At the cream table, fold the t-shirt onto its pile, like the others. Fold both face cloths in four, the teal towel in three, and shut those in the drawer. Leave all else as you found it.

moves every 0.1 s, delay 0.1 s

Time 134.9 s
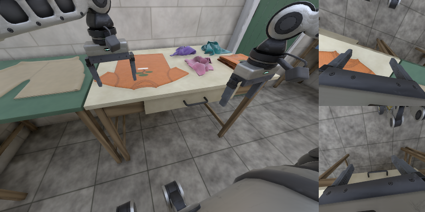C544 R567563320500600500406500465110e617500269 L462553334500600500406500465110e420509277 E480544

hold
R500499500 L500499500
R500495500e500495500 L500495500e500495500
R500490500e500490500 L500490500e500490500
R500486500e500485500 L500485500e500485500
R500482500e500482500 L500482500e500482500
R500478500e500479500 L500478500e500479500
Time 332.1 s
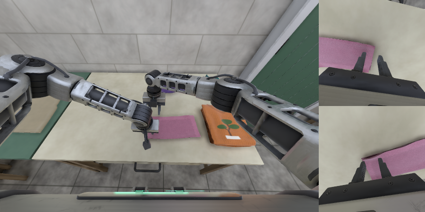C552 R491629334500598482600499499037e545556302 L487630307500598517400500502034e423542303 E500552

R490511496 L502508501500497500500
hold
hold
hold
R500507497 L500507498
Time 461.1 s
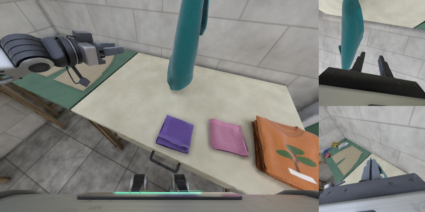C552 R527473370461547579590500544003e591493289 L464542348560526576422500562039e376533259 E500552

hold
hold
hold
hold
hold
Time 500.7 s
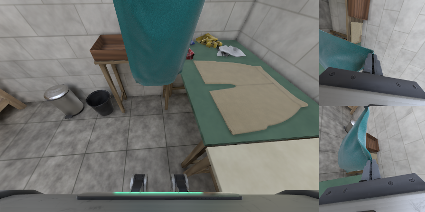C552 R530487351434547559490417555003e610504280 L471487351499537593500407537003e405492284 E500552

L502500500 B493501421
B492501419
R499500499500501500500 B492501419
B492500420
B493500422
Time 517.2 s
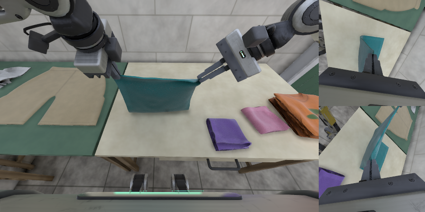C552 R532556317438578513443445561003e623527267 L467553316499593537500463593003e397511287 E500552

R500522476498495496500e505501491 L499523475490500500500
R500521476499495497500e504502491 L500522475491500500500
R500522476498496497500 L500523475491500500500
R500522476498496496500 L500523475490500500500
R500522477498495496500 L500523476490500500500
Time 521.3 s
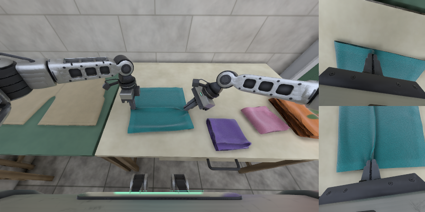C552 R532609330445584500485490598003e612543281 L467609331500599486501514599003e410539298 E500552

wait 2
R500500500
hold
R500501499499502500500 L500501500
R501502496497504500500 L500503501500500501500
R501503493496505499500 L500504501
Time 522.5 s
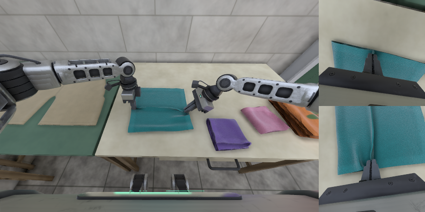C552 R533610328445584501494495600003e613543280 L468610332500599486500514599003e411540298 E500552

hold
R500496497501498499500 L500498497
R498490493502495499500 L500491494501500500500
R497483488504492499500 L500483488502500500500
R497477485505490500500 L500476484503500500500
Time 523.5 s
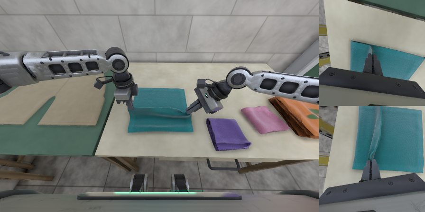C552 R532596315446584499470482594003e619537273 L468595320500600493500507600003e402532293 E500552

R500481474507489500500 L500479477503500500500
R499481473507489501500 L500479476503500500500
R499482473507488500500e508491486 L500480476503500500500
R500487474507488500500e506492487 L500485475502500500500
R500493477507488500500 L499490475502500500500
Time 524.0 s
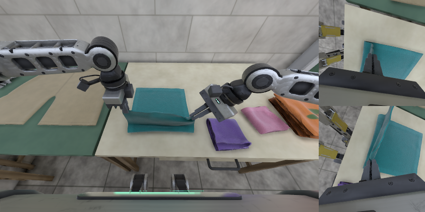C552 R532586301446584500452469582003e624532265 L468583307500600499500501600003e398526290 E500552

R500499482506490500500 L500494480502500500500
R499502488504492500500 L500497486
R500502494502496500500 L500499493501500500500
hold
L500500500
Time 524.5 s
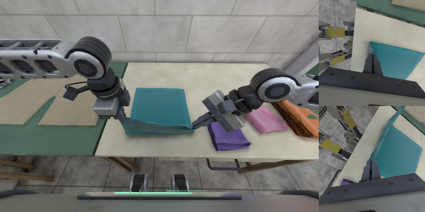C552 R532585294446584499442463572003e625532261 L468581299500600501500499600003e396525289 E500552

hold
hold
hold
R500503505499501500500 L500503505
R499507510498503501500 L500507511499500500500
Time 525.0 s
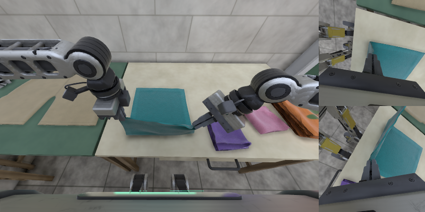C552 R532585294446584499442463573003e625533262 L468581299500600501500499600003e396525289 E500552

R499511516497506501500 L500511518
R500514520496508500500 L500514523499500500500
R500515521496508500500 L500515524498500500500
R500515521495508500500 L500516524498500500500
R500516520495508500500 L500517523499500500500
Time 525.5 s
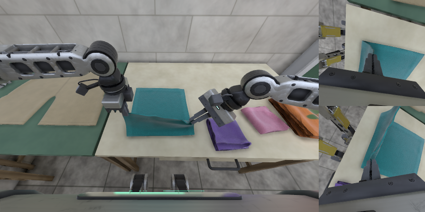C552 R531592304445584500451468581003e622536268 L468588310500600498500502600003e399529291 E500552

R500516520495509500500 L500518523499500500500
R501516520495510500500 L500519522498500500500
R501516520494510500500 L500519521498500500500e509506506
R500517519493510500500 L500520520498500500500e511505507
R500517519493511500500e491503513 L500521520497500500500
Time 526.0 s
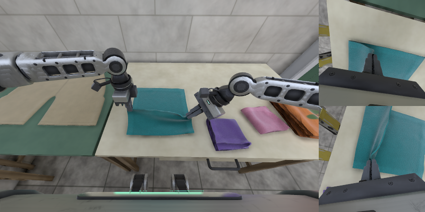C552 R531601314445584500466478591003e618540274 L468598322500600494500506600003e404534295 E500552

R501517519493511500500e492504511 L500521519496500500500
R500516518494511500500 L500521518496500500500
R500514513494509500500 L500517515497500500500
R500509509496507500500 L500512510498500500500
R500505504 L501506505
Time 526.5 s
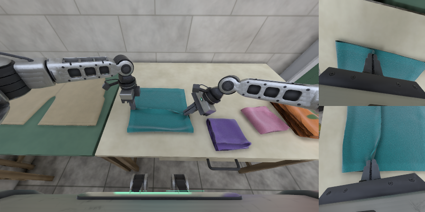C552 R531609323445584500484489598003e614542279 L468609331500599487500513599003e410539298 E500552

hold
R501500501500500500500 L500500500
hold
R500500500
R500500500500500500511 L500500500500500500511
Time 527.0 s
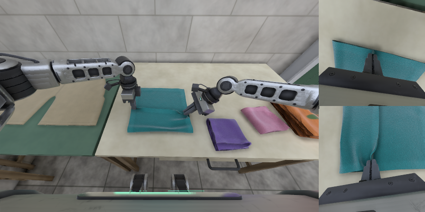C552 R531610324445584500485490598003e614542279 L468610332500599486500514599003e411539298 E500552

L500500501
R501499502499501500514 L500500502499500500515
R502499505 L500500504
R502499509500500500504 L500501507500500500504
R502500514 L501501511
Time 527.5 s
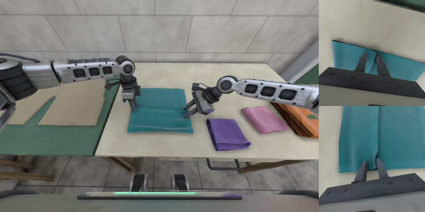C552 R532610325445584500486491599032e613543279 L468610333500599486500514599032e412539298 E500552

R503500517 L500500515
R504499520 L500499516
R503498520500500500504 L500497516500500500504
R503491520499501496500 L500491516
R503482520498503492500 L501484515
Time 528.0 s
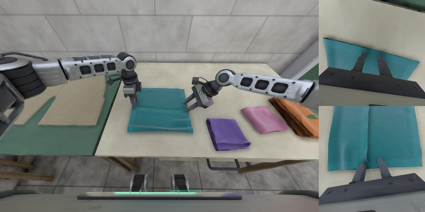C552 R534609335446584500486491599036e609543284 L468609341500599486500514599036e417539301 E500552

R503476520498505488500 L500479515502500500500
R503475521497506487500e483477520 L499476517505500500500
R502481516498505490500 L499482513505500500500
R501491507499502495503 L499493506502500500503
L500499501
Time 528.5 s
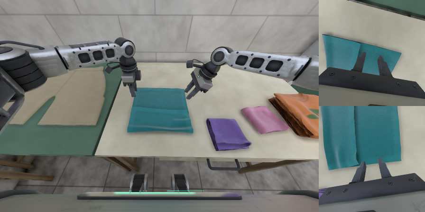C552 R535598345462593500493497600036e603534292 L468599348500600491500509600037e418535302 E500552

hold
hold
hold
R500501505500501498500 L500501505501500500500
R499501511499501494500 L500501511
R498501517498502490500 L500501517501500500500
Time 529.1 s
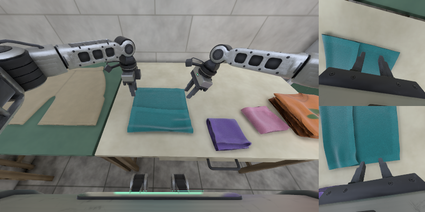C552 R535598346465594500494498600039e600534294 L467599350500600491500509600039e419535302 E500552

R498501521498503488500 L500501521502501500500
R499502523498503486500 L500501522e517499505
R499504522498503486500 L500501521502501500500e517498505
R499504521498503486500 L500502520503501500500
R500506520498503487500 L500504518
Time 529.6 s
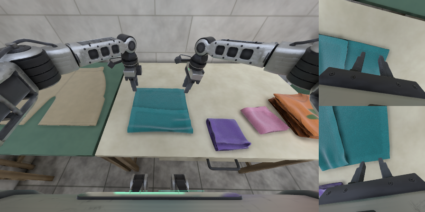C552 R534600357488599497499503600039e582532303 L467600360500600494502506600039e428535305 E500552

R499510519499502491500 L500509517
R500516517500501495500 L501514516501500500500
R501517514 L501516512
R500515509 L501515508
R499509505 L500509504
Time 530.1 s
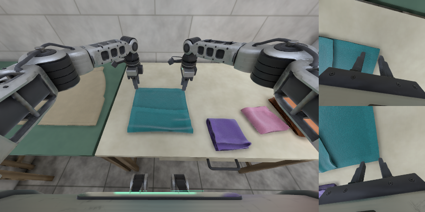C552 R534606366499600496502504600039e567536307 L468606368500600496502504600039e438539306 E500552

hold
hold
L500500500
hold
R500501500 L500501500
R500505500500501499500 L500505501
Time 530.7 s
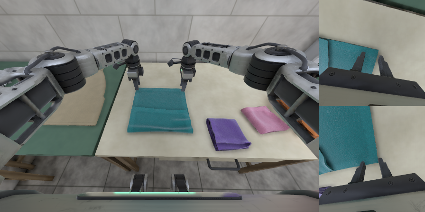C552 R534608367499600496502504600039e567537307 L468607369500600496502504600039e439540306 E500552

R500509501 L500510501
R500512501 L501512501
R501511501 L501511502
R500507501 L500507501
hold
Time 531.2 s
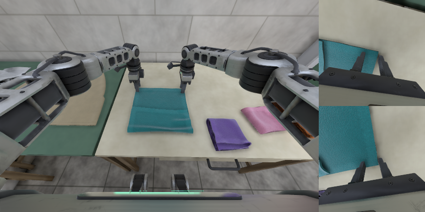C552 R534613367500600496503504600039e564540307 L468613370500600496502504600039e443543306 E500552

hold
hold
hold
R501502500 L500501500
R500504500 L500502500
R500505500 L500503500
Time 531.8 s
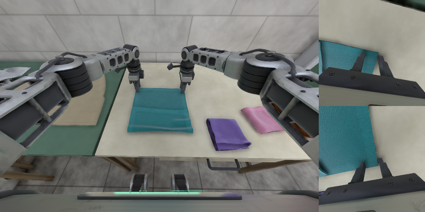C552 R534613368500600496502504600039e564540307 L468613370500600496502504600039e443543306 E500552

R500505499499500500497 L500503500
R500505499499500500509 L500504500500500500497
R500505500 L500504500500500500496
L500503500500500500509
hold
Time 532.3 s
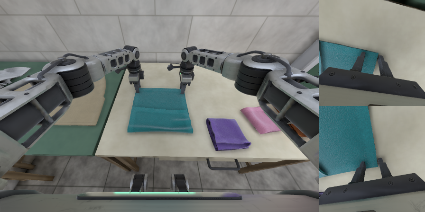C552 R534614368500600495503505600038e563541307 L468614370500600496502504600039e443544306 E500552

R500504498 L500504499
R500504497500500499494 L500504498500500500494
R500505497 L500504497
R500504497500500500490 L500503498500500500496
R500504497 L500504498
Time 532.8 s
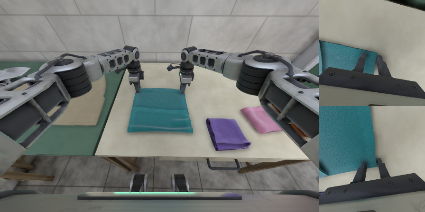C552 R534614367500600495503505600028e564541307 L468614369500600496502504600028e441544306 E500552

R500505498500500500497 L500504498500500500496
R500505497 L500504497
R500505497500500500495 L500504497500500500495
R500505496 L500504496
R500504496500500500496 L500504497499500500496
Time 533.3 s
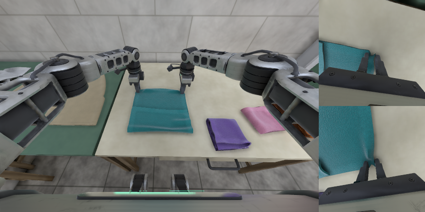C552 R534614366500600496503504600020e566540307 L468614368500600496502504600020e438543306 E500552

R500504495 L499504496
R500505495500500500492 L500504495500500500492
R500505494499500499492 L499504494500500500492
R501505496 L499504496
L500504498499500500495
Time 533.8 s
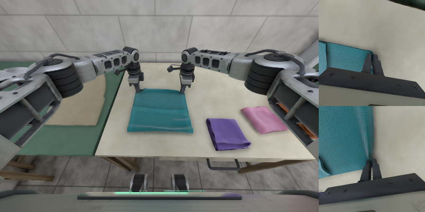C552 R534614364501600496503504600007e569540306 L468614366500600496502504600006e435543305 E500552

R500505497 L500504498
hold
hold
hold
R501498497500499500500 L500498498
R501491495500499501500 L500491495500500501500
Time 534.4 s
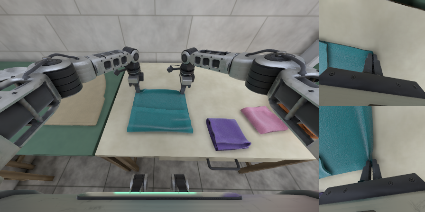C552 R534614363501600496503504600007e570539306 L468614365500600496502504600003e435543305 E500552

R500481492500499501500 L499481492501499501500
R500474489501499500495 L499475488
R500473484 L500474484
R500475481501500500500 L500475481501500499500
R500477479 L500476478
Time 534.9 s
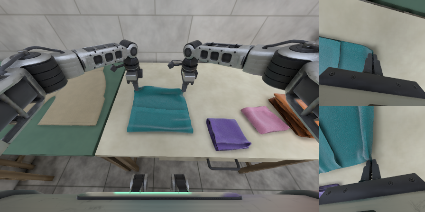C552 R534602357500600497501503600004e580532304 L468602359499600497501503600003e423537303 E500552

R500479479501500500500e519485494 L499479478501500500500
R500487486e511489495 L500488487
L500496496
hold
hold
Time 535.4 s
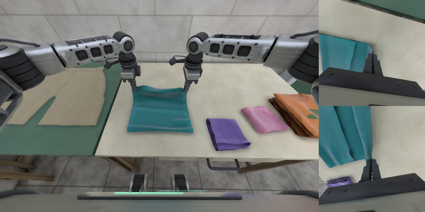C552 R534595350500600498501502600004e586528302 L468595352500600499501501600003e417534301 E500552

R499491490501500500500 L501492489e492492497
R499483480502500501500 L501484478501500500500
R499483473503500501500 L499483472502500500500
R499490471503500500500 L499489471502500499500
R500495470503500500500 L500495470502500499500
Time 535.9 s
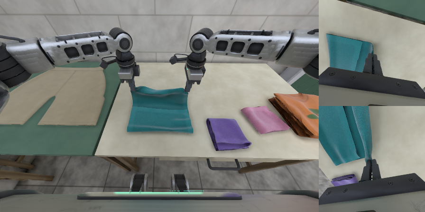C552 R534590341499600502501498600004e593524298 L468589343500600501501499600003e409530298 E500552

R500499469503500500500e514494491 L500499469503500500500
R500504470503500500500 L500505470503500500500
R499510471503500500500 L499511470503500500500
R499515472503500500500 L500515472503500500500
R500516474504500500500 L500515474504500500500
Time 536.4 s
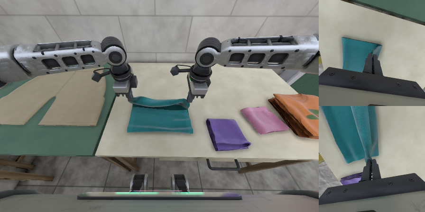C552 R533592325499600508501492600004e600525294 L468592327500600507501493600003e401532293 E500552

R500515479503500500500 L500514479503500500500
R500513484502500500500 L500513484502500500500
R499512487502499500500e504523496 L500512487502500500500e498503498
R499514485503499500500e507551490 L500514485503500500500e496506496
R501518482503500500500e507566483 L500517482503500500500e497509495
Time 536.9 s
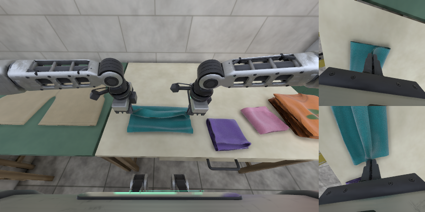C552 R533599315499599513500487599004e603537291 L468599317500599513501487599003e399535290 E500552

R501519483503501500500e503557481 L499519481503500500500
R501517486503501499500e500538485 L499516485
R500511490e500522490 L500511491502500500500
R500505496501500500500
L500502499
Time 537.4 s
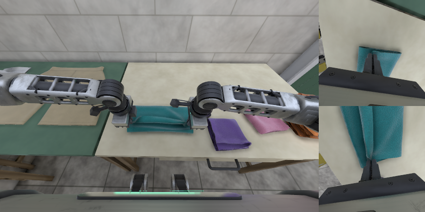C552 R534607308500599517501483599004e604555284 L468607309500599517501483599003e398539289 E500552

L500500500
hold
R500500500500500500510 L500500500500500500511
R500501499499500500500 L500501499498500500500
R499503498497500500515 L500502498496500500523
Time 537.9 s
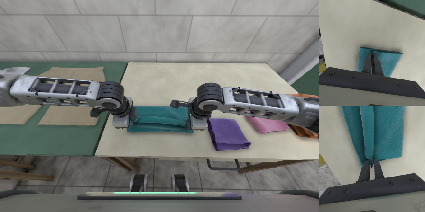C552 R534607308500599517501483599014e604555284 L468607309500599516501484599014e398539289 E500552

R499503496495498499500 L500503497496500500500
R500503494495495499504 L500503495496500500504
R499502491496493500500 L501502490495500500500
R497501487495493500500 L502500486495500500500
R496499484495492499500 L504499485496500500500
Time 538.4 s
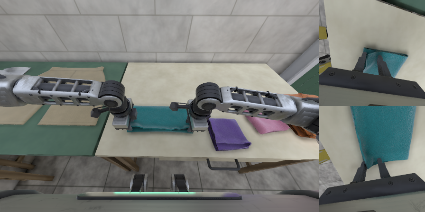C552 R533608304500600508493492599032e604556284 L468608305500600508501492600032e398540289 E500552

R495498484495491499500 L505498484495500500500
R494497485495491500500 L506497485495500500500
R493496486496491500500 L506497486495500500500
R494492488497491500500 L505492488
R496486491499492500500 L504485491
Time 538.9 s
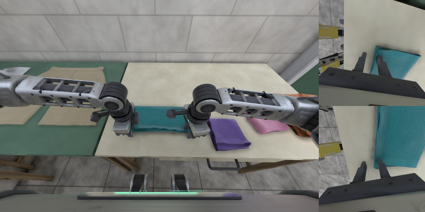C552 R530606296500600500476500597032e601556286 L471606297500600500501500600032e400540291 E500552

R499478496500493500500 L501477496
R501473500500494500500 L499473500
R501480501500496500500 L498480502
R501492501
hold
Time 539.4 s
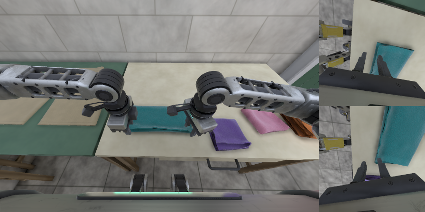C552 R530596295500600501467499594032e601552288 L471596297500600500501500600032e399535291 E500552

hold
R500500500 L500500500
B497500506
B490500519
B482499535
R499499499500499500500 B474499549
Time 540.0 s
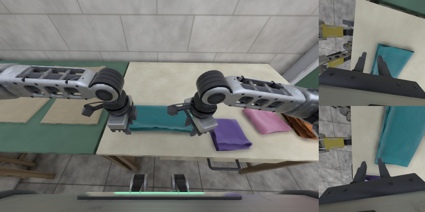C552 R530596295500600500467500594032e600551288 L471596296500600500501500600032e398535288 E500552

L499500499 B468499560
R499500500 B465498567
R499500500 B463497571
B463497570
B466498566
